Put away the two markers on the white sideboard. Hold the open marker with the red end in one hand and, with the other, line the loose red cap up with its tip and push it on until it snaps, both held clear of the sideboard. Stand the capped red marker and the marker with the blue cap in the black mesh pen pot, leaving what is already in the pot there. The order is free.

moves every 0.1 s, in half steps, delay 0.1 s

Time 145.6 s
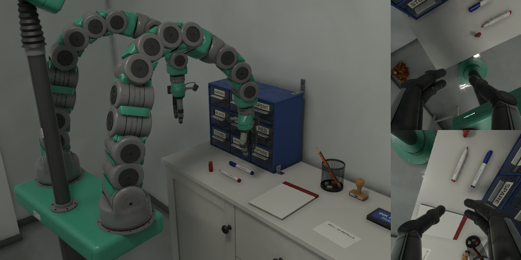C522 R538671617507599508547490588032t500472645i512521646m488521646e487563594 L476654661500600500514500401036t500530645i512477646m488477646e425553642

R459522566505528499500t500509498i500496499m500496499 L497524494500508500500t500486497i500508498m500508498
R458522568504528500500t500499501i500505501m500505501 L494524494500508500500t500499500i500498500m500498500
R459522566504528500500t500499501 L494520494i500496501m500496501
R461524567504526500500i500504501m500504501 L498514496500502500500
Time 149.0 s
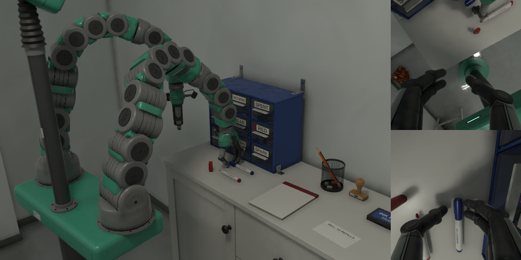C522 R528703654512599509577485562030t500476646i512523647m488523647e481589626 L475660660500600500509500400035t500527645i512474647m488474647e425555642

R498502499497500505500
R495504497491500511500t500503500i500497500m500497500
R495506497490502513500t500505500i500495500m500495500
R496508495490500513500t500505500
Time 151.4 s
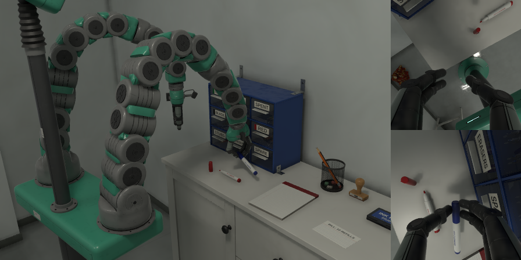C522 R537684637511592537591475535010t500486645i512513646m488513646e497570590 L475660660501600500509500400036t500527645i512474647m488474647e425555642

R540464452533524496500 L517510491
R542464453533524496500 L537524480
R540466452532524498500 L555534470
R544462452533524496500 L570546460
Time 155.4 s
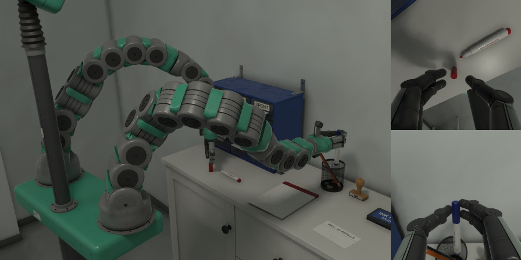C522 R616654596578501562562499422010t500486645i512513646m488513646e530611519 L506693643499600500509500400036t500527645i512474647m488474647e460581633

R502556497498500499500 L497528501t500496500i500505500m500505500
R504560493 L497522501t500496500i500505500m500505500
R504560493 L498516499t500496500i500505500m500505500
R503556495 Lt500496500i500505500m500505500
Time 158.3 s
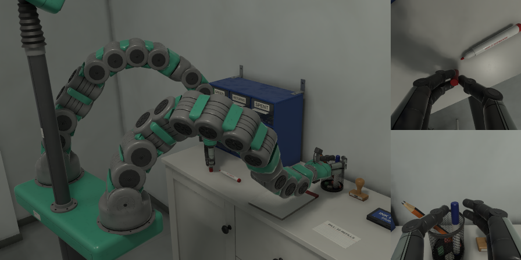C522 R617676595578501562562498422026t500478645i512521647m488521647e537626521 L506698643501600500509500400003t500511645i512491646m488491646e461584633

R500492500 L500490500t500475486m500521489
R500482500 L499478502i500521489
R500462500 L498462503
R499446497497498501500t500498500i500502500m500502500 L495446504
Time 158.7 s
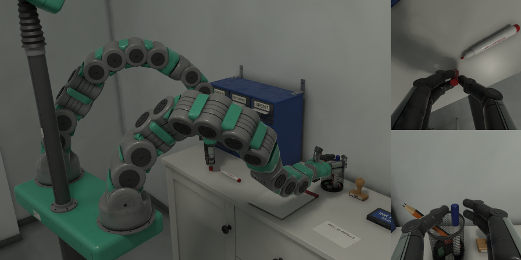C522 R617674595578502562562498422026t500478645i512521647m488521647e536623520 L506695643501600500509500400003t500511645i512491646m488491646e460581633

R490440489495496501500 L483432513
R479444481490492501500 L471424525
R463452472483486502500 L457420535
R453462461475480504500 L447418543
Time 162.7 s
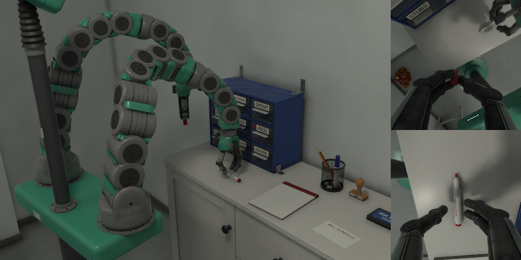C522 R524698629499600500579501561030t500476645i512523647m488523647e475590619 L482653663500600500509500400003t500511645i512491646m488491646e429554643

R502514501501500498500
R502520501t500502500i500497500m500497500
R502522501t500505500i500495500m500495500 Lt500476487i500522488m500522488
R501518503i500495500m500495500
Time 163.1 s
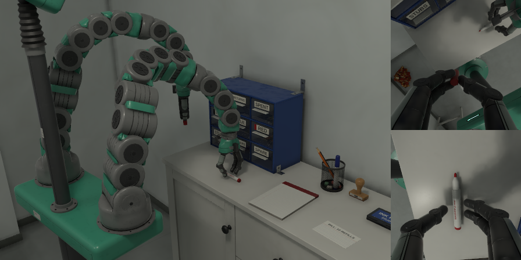C522 R524702629500600500579500561026t500478645i512521647m488521647e476592620 L482653663500600500509500400003t500511645i512492646m488491646e429554643

R499512502t500505500i500495500m500495500
R500508500t500505500i500495500m500495500
Rt500505500i500495500m500495500
R500502500t500505500i500495500m500495500
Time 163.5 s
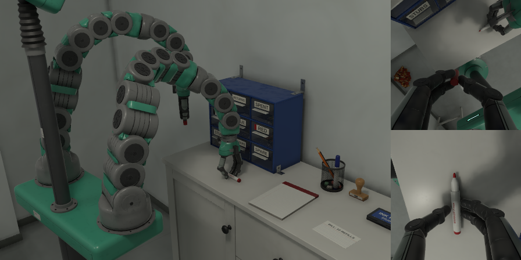C522 R524704629500600500579500561015t500484645i512515647m488515647e477593620 L482653663500600500509500400003t500511645i512492646m488492646e429554643

Rt500499500i500495500m500495500
Rt500505498i500496498m500496498
Rt500516493i500488495m500488495
Rt500527486i500482491m500482491
Rt500528485i500480491m500480491
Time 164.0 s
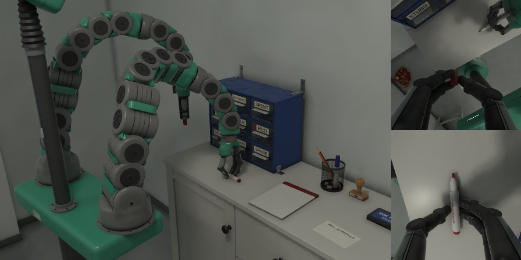C522 R524704629500600500579500561011t500485645i512513646m488513646e477593620 L482653663500600500509500400003t500511645i512492646m488492646e429554643

Ri500479490m500479490
hold
hold
R500492500
R501482498503502502500
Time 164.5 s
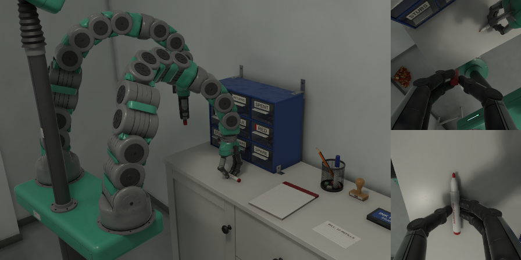C522 R524704629500600500579500561010t500486645i512513646m488513646e477593620 L482653663500600500509500400003t500511645i512492646m488492646e429554643

R505468496509502505500 L504500498
R510458492515502511500 L508498493498502499500
R519456483520502514500 L524494482496502495500
R527458474525502517500e582450427 L543490470491502492500
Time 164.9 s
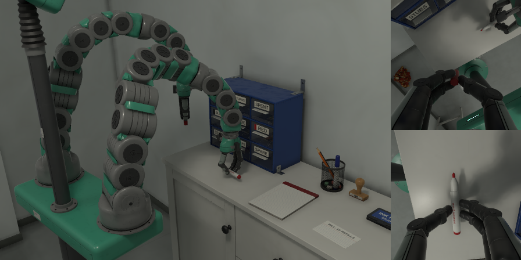C522 R525697628495600508580499560010t500486645i512513646m488513646e483585613 L483653662501600499508499400003t500511645i512492646m488492646e430554643

R532464470529502522500 L563486456485504489500
R534468466531502523500 L577482448484506488500
R535468467531502523500 L582480439482506487500
R536468466531502523500 L585480438481504484500
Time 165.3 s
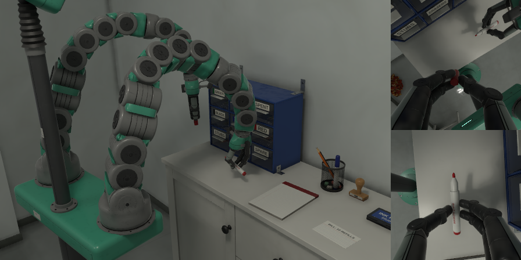C522 R531689622482594528581498559010t500486645i512513646m488513646e502578595 L497650652507599489504489401003t500511645i512492646m488492646e436556644

R536470466531502523500 L586482439481504484500
R535470467531504523500 L588484440481504484500
R536470466531504523500 L588480440481504484500
R534470466533502524500 L586482439480506483500
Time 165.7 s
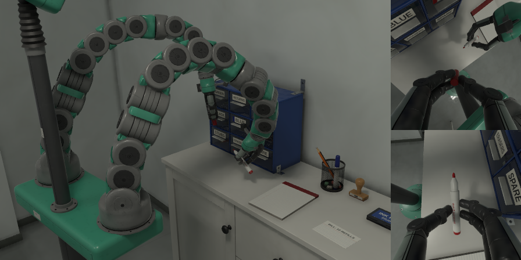C522 R538682616469582547582499557010t500486645i512513646m488513646e520578575 L515646639516596476499476403003t500511645i512492646m488492646e446560644

R536470466533502524500e583526393 L586482439480506483500
R535470467531502523500 L583484442481504484500
R534472469529504522500 L573494446485504486500
R528478472527504521500 L560506452487502490500
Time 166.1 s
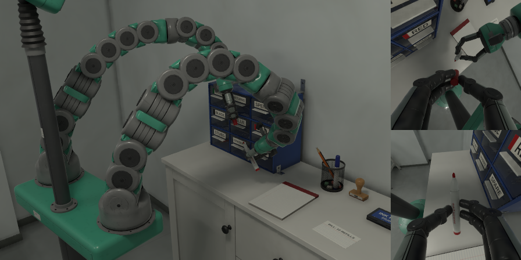C522 R545675609458564564583500555010t500486645i512513646m488513646e535584555 L533642626524590463493464407003t500511645i512492646m488492646e456567643

R523482481521502515500 L542518464491500492500
R514488487516500509500 L526526476496500495500
R506494494509500505500 L514526485
R501498498 L509518489
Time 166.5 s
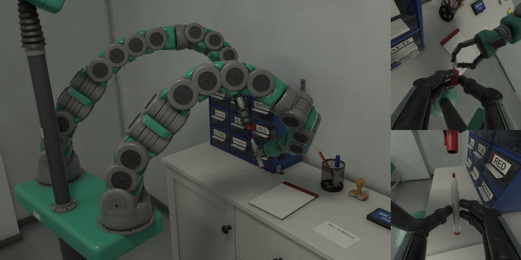C522 R550671605454551572584499554010t500486645i512513646m488513646e541589546 L540646619526587458490459409003t500511645i512492646m488492646e461572641

L503508495
hold
L499500502
R500500500
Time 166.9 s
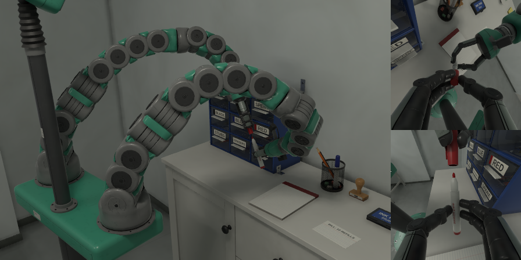C522 R550671606453550573584500554010t500486645i512513646m488513646e541589546 L541648618527587458490459409003t500511645i512492646m488492646e461572641

hold
hold
L501506498
L502510497
L503514495
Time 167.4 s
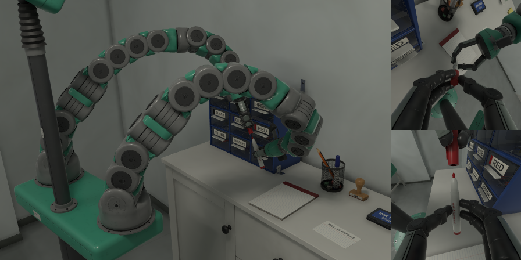C522 R550671605453550573584500554010t500486645i512513646m488513646e541589546 L541648618527587458490459409003t500511645i512492646m488492646e461573641

L503516495
L504520493
L505520491
L506520490
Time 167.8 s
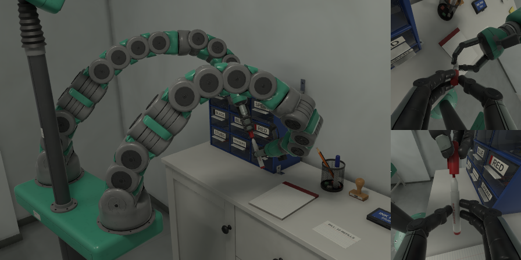C522 R550671606453550573584500554010t500486645i512513646m488513646e541589546 L542652617527587458490459409003t500511645i512492646m488492646e463575640

L506520490
L506520490
L505518491
L504514493
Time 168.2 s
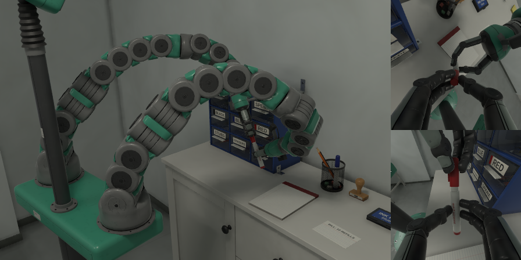C522 R550671606453550573584500554010t500486645i512513646m488513646e541589546 L543656615527587458490459409003t500511645i512492646m488492646e464577639

L504512493
L504514493
L504514493
L504514493
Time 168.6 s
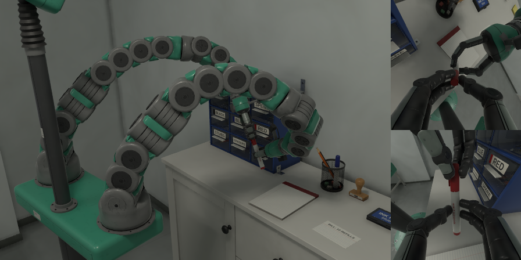C522 R550672605453551573584500554010t500486645i512513646m488513646e542589546 L544658614527587458490459409003t500511645i512492646m488492645e465577639

L504514493
hold
R498492503502500501500
L500506496
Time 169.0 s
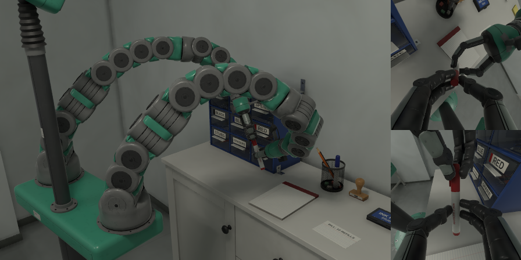C522 R550672605454551573584500554010t500486644i512513646m488513646e542590546 L544658614527587458490459409003t500511645i512492646m488492645e465578639

L499500497
L498498499
L497498501
L497498501
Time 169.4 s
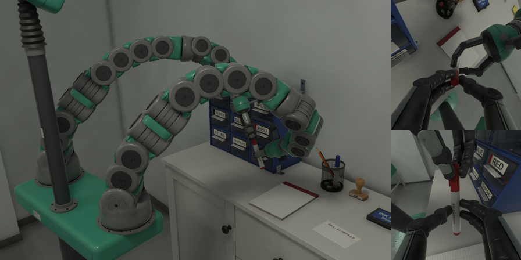C522 R550672605453550573584500554010t500486644i512513646m488513646e541589546 L544657614527587458490459409003t500511645i512492646m488492645e465577639

L500500500
hold
hold
Rt500524488i500479490m500480491 Lt500481491i500517491m500516492
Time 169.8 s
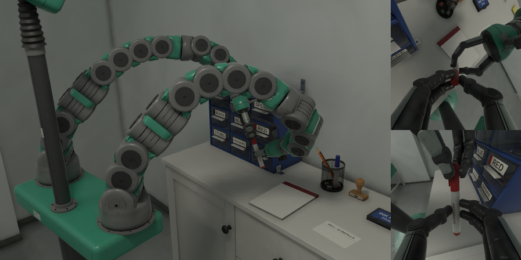C522 R550671605453550573584500554010t500486645i512513646m488513646e541589546 L544657614527587458490459409003t500512645i512492646m488492645e465577639

Rt500521490i500481492m500483493 L500502500499500497500t500494498i500506498m500505498
R499500502502500501500t500519491i500483492m500484493 L498502499500498496500t500501500i500499500m500499500
Rt500518492i500484493m500485494 L498502499501496494500t500501500m500499500
R499500502503500502500t500517492i500485493m500486494 L499502497502494489500t500501500i500498500m500499500
R499502502505500503500t500516493i500486494 L499502497503492483500t500501500i500498500m500498500
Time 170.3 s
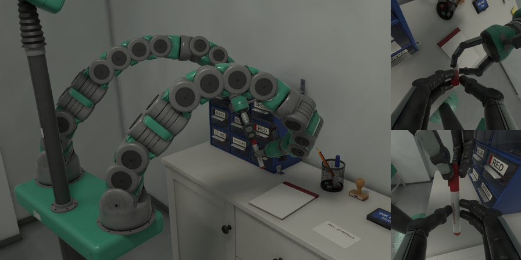C522 R550671606453549573584500554010t500486645i512513646m488513646e542590546 L544657615531586459490460409007t500514646i512491646m488490646e462575639

R498504503509500505500m500487495 L497504498504488477500t500505499i500492500m500493500
R498504503510500506500 L497502498507486472500t500509499i500488500m500489500
R498506503510500506500t500515494m500488495 L495502497506486469500t500510499
R498506503510500506500i500487495 L495504497508486467500t500504501i500494501m500494501
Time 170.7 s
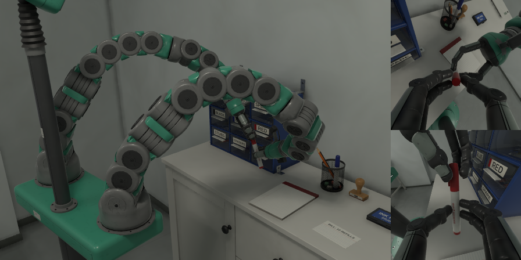C522 R549672606451543576584500554010t500486645i512513646m488513646e545594543 L544658614549580465492465407021t500520645i512482646m488483646e452572638

R497506505509500508500 L496502500509486466500t500500501
R498506503509500508500 L497504498509486468500
R498506503510500506500 L497504501508488467500
R496504502510500506500 L497504498508488467500
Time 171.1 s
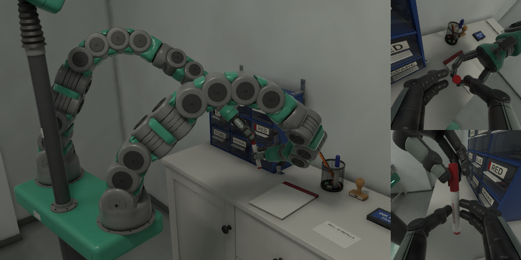C522 R549673607449535579584500554011t500486645i512513646m488513646e548599541 L543658614569568475493471404027t500522646i512478647m488479647e443575641

R495502504510500506500 L495506497509488466500
R497502505510500506500 L497508498509490466500e480558535
R497504505510500506500 L498508496509492466500e486568536
R497506505511500509500 L500504500509492466500e490576536
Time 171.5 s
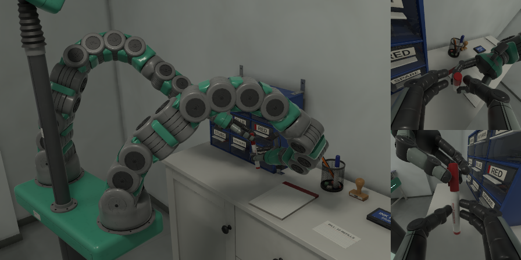C522 R548673608448527581584500554011t500486645i512513646m488513646e550604540 L543659614585550484494478403027t500522646i512479647m488479647e439586648

R497504505511500509500 L498506496509492466500
R497504505510502506500 L498504499509492466500
R497504505510502506500 L498506499507492465500e509578517
R497504505510500506500 L499506502507494465500e517574510
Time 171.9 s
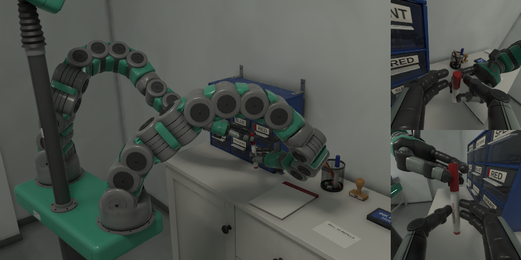C522 R547674609447518583584500554011t500486645i512513646m488513646e553610538 L543659614595529491495486401027t500522646i512479647m488479647e439602654

R497502505510500506500 L501508498510496464500
R497502505510500506500 L500506500509496466500t500497500i500503500m500503500
R498502503508500507500 L500508500507496472500t500494500i500506500m500505500
R498502503506498506500 L500506500505498480500m500505500
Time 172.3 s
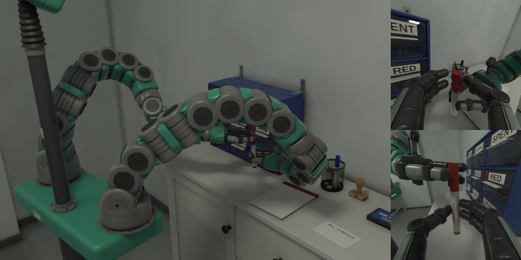C522 R546674610446510584584500554011t500486645i512513646m488513646e555615537 L543659614600505495496492400024t500521646i512480647m488480647e443615654

L500506500503500488500t500494500i500506500m500506500
R499502502502500501500 L500506500501500491500t500494500i500506500m500506500
Lt500494500i500506500m500506500
Lt500498499i500502499m500501499
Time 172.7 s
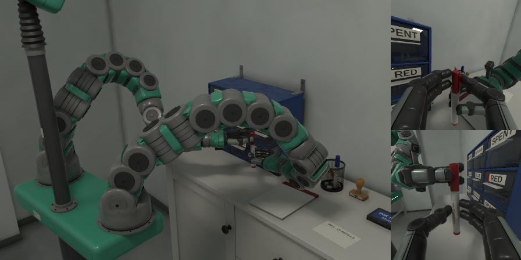C522 R546675611446507584584501554011t500486645i512513647m488513646e555616537 L543659614600496496495494400013t500515646i512486647m488485647e446619654

Lt500493496i500506497m500505497
Lt500487493i500510495m500510495
Lt500483492i500513495m500513495
hold
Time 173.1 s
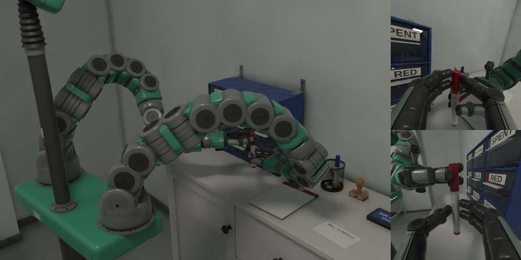C522 R546675611446507584584501554011t500486645i512513647m488513646e555616537 L543660614600496496496494400011t500514645i512487647m488486646e446619654

Rt500511495i500490496m500491496
Rt500504499i500497499m500497499
Rt500499500i500501500m500501500
Rt500499500i500501500m500501500
Rt500498500i500502500m500502500
Rt500498500i500502500m500502500
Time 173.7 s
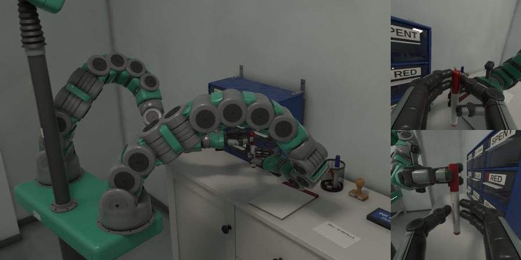C522 R546675611446507584584501554015t500483646i512515647m488515647e555616537 L543660614600496496496494400010t500514645i512487647m488487646e446619654

Rt500494500i500506500m500506500
Rt500492500i500508500m500508500
hold
Rm500505500
Ri500502500
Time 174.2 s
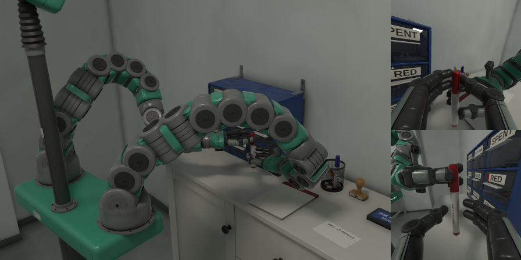C522 R546675611446507584584501554030t500476646i512522647m488522647e555616537 L543660614600496496496494400010t500514645i512487647m488487646e446619654

hold
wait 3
R502500497
R505500491
R513500478
